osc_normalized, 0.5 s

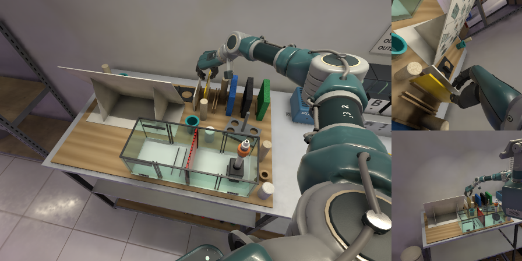R 683 -397 164, 27 -21 -94, 64 77 1, 17, tips 15 31 125, 23 63 126, 7 63 126, -10 40 66, -21 39 60. Base. Head -28 54. Camera 118 -40 703, 51 -27 -82, -47 -88 0

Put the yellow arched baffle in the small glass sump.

[-0.012, -0.004, -0.117, -0.010, 0.008, 0.000, 0.64, 0.000, 0.000, 0.000, 0.000, 0.000, 0.000, 0.000, 0.000, 0.000, 0.000, 0.000, 0.000, 0.000, 0.000, 0.000, 0.000, 0.000, 0.000, 0.000, 0.000]
